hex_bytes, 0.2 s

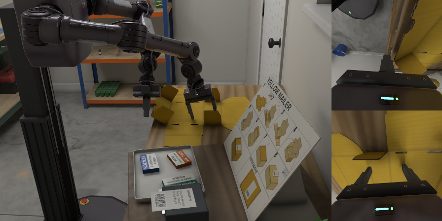R 122 695 1362, 22 97 2, -97 22 11, 88. L -117 682 1360, -7 83 -55, 99 0 -12, 0. Base. Camera 728, -2 44 90, 100 5 0

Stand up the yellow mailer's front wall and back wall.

8426E68298758017FB3878007FC7FF800800800FFF800800800
